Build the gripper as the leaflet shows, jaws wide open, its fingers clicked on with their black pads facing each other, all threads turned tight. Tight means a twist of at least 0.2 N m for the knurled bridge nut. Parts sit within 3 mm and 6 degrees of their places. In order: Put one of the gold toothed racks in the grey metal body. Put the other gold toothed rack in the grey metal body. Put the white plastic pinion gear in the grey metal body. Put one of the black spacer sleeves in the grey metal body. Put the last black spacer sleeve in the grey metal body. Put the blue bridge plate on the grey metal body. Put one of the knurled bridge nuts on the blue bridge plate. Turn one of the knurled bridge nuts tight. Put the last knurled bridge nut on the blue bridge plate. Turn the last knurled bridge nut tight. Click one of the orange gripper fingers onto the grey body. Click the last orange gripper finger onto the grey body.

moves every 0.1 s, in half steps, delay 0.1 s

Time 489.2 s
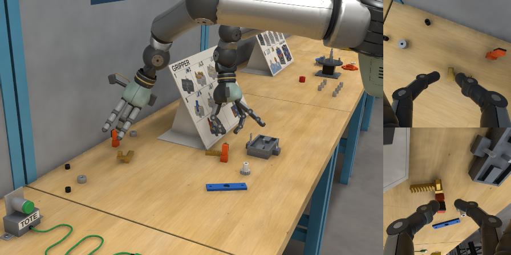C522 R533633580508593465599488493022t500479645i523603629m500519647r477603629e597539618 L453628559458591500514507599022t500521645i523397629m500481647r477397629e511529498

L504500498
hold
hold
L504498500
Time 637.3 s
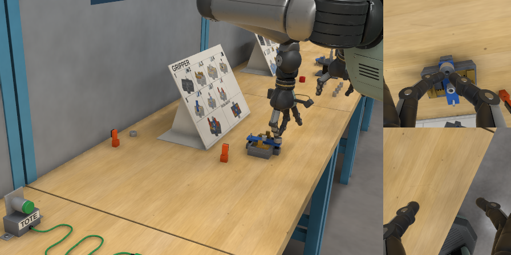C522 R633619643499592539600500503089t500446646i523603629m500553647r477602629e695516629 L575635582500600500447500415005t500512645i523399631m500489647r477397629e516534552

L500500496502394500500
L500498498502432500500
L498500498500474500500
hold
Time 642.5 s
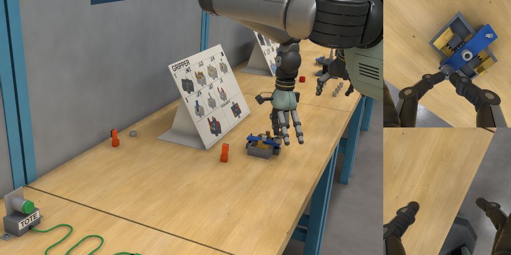C522 R633619643499592539600500503089t500446646i523603629m500553647r477602629e695516630 L575636581500600500450500587005t500512645i523399630m500490647r477397629e517532552

L500500498502384500500
Re498500500 L500498498504384500500e502498502
Re498498500 L500498498504386500500e504490504
L502498498502386500500
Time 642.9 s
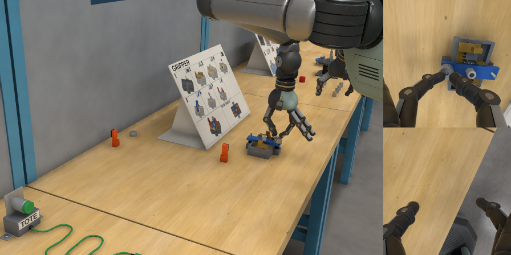C522 R633619643499592539600500503089t500446646i523603629m500553647r477602629e695516629 L575636581499600501402499519005t500512645i523399630m500490647r477397629e517532552

L502500498502382498500e498512500
L498500500502382500500e500496502
L498500500502384500500e500498502
L500500498502386500500e498506500
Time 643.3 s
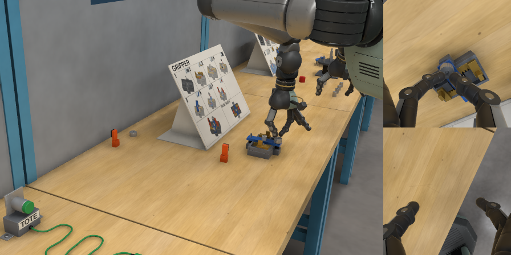C522 R633619643499592539600500503089t500446646i523603629m500553647r477602629e694516630 L575636582499600500423500437005t500512645i523399630m500490647r477397629e517533552

L500498498504386500500e498496500
L498498498504384500500e498498500
L498498498502390500500
L500500498500434498500
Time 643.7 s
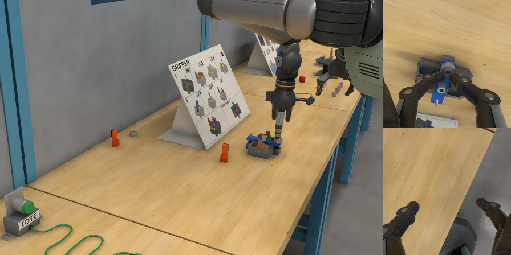C522 R633619643499592539600500503089t500446646i523603629m500553647r477602629e694516630 L575636582499600500496500400005t500512645i523399630m500490647r477397629e516534552

hold
L500498498502496500500
hold
hold
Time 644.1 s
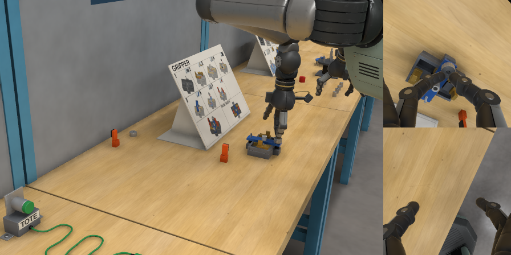C522 R633619643499592539600500503089t500446646i523603629m500553647r477602629e694516630 L575636582500600500507500400005t500512645i523399630m500490647r477397629e516535551

L500510496
L500520496500510500500e508506506
L500516496498548500500e508496506
L500514494496592500500e507490508
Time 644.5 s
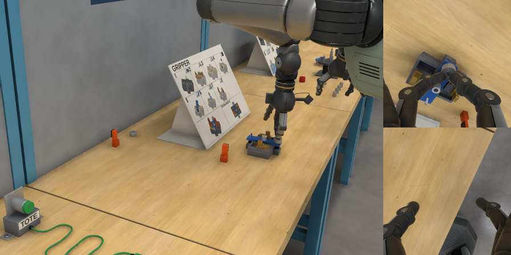C522 R633619642499592539600500503089t500446646i523603629m500553647r477602629e694516630 L575637582500600501492501400005t500513645i523399630m500490645r477397629e516534552

L500514494496612502500m500499502e511490511
L500514494496618502500e511488511
L498514494496616500500m500498502e511488509
L497514492496618500500t500498500e508486506
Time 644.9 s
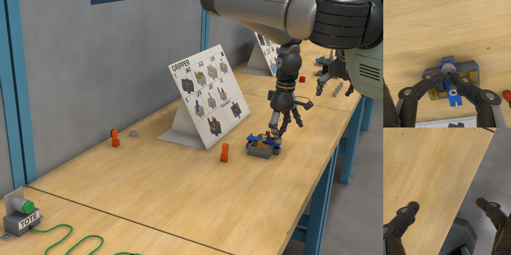C522 R633619643499592539600500503089t500446646i523603629m500553647r477602629e694516629 L576637582500600501427500432005t500513645i523399630m500491645r477397629e518531553

L497514492498616502500m500497503e509484509
L495514492498618502500e511484509
L494514494496616502500t500498500e511486509
L492514494496618502500m500497504e513486509
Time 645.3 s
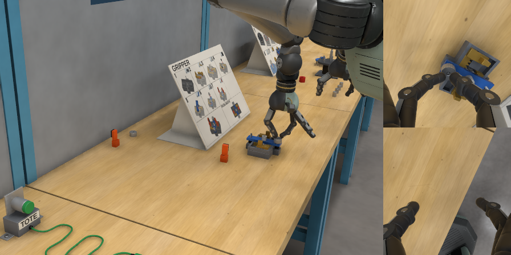C522 R633619642499592539600500503089t500446646i523603629m500553647r477602629e694516629 L576637582500600501402500521005t500513645i523399630m500490645r477397629e520524555

L492514494498618502500t500498499e513484509
L492514496498616502500m500497504e517484511
L490514495498618502500e513488509
L490514497498618502500m500496504e500508502
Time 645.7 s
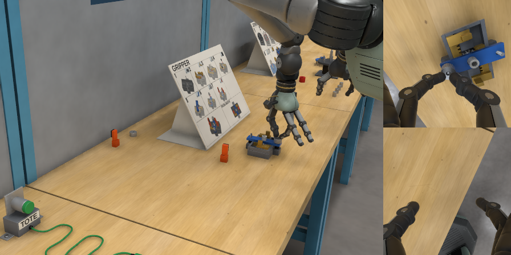C522 R633619642499592539600500503089t500446646i523603629m500553647r477602629e694516629 L576637581501600500445500583004t500512645i523399630m500490646r477397629e522520556

L490514497498616504500
L490514497498614504500e502510504
L490516497500618502500e500512502
L490516499500618502500e500504502
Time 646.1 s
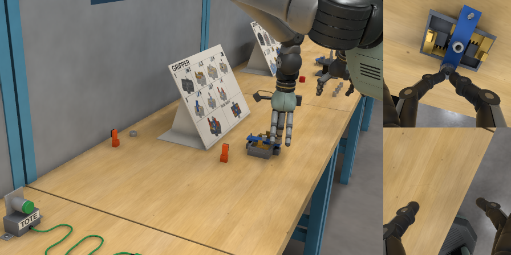C522 R633619642499592539600500503089t500446646i523603629m500553647r477602629e694516629 L576637581500600499527500596004t500512645i523399630m500490646r477397629e523519556

L490516499500616502500e500512502
L492514501498616502500m500495504e500510502
L492514503498618502500e498516502
L494514504500618500500m500494504e496512500
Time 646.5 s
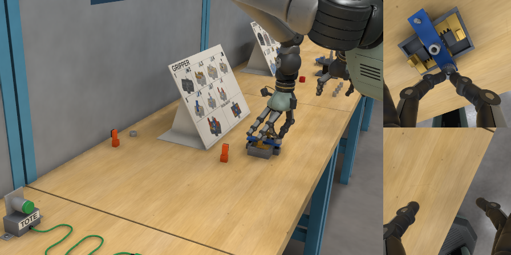C522 R633619642499592539600500503089t500446646i523603629m500553647r477602629e694516629 L575637581499600499595501532004t500513645i523399630m500491646r477397629e523519556

L496514504500616500500m500493504e500504502
L498514502500618500500e500512502
L498514502498618500500m500492504e504508504
L498514502498608500500t500496499m500491504
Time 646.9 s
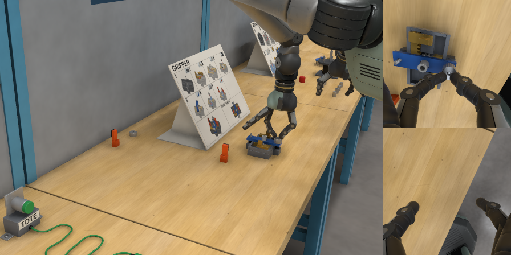C522 R633619642499592539600500503089t500446646i523603629m500553647r477602629e694516630 L575637581499600500586500448004t500514645i523399630m500492646r477397629e523519556

L500514500498568500500
L500512498500528500500m500490504
L498502498
L498492498500492500500m500489504
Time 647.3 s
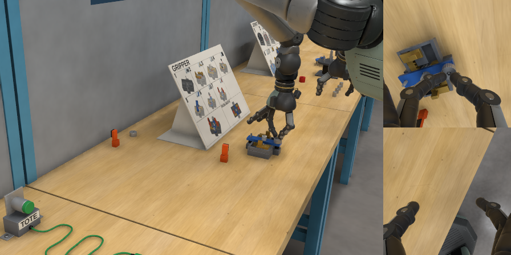C522 R633619642499592539600500503089t500446646i523603629m500553647r477602629e694516629 L575637581499600500566501425004t500513645i523399630m500491646r477397629e524517557

L498492500500452500500t500496499
L500494498502410500500t500497499m500496501
L500498494504390498500t500501500m500505498
L498498494504384500500m500507497
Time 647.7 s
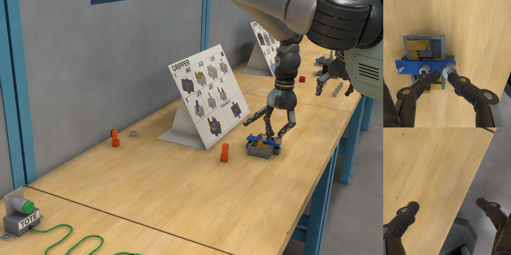C522 R633619643499592539600500503089t500446646i523603629m500553647r477602629e695516629 L575636582500600500596500472009t500510644i523399630m500484649r477397629e521520555

L500500494502386500500e488522495
L502500496502384498500
L502500498502382498500t500501500
L500500498502384500500e492524496
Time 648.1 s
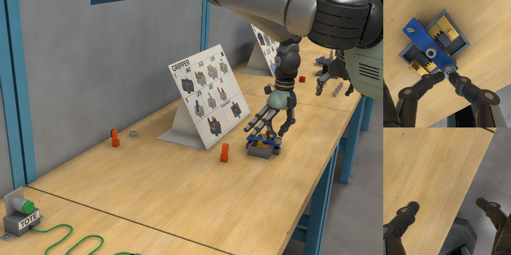C522 R633619643499592539600500503089t500446646i523603629m500553647r477602629e695516629 L575636581500600500584500555005t500512645i523399630m500489647r477397629e518525553

L500500496502386500500
L502500494502384500500
L502498496502382500500e498510500
L502500498502384500500
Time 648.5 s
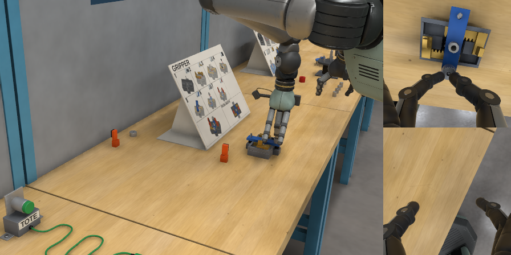C522 R633619643499592539600500503089t500446646i523603629m500553647r477602629e695516629 L575636581500600500523500597006t500512645i523399630m500489647r477397629e517529552

Re496500500 L502500498502386500500e498512500
L502500498502384500500
L502498498502386500500
L500500498502386500500e494518498
